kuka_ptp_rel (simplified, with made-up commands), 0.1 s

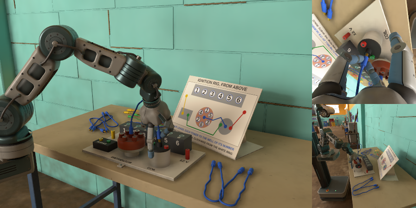R joints 82 -45 32 92 -36 40 -129, 548 -307 120, 39 27 -88, -51 86 3, 9, tips 0 -14 156, 98 0 156, 0 15 157, -98 0 156. Torso joints 571. Base. Camera -135 -1112 529, 62 74 -27, 76 -65 -2

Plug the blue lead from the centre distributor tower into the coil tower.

PTP_REL {A1 0.02, A2 0.02, A3 0.11, A4 0.02, A5 0.04, A6 -0.09, A7 -0.11}
GRIP(0.0)
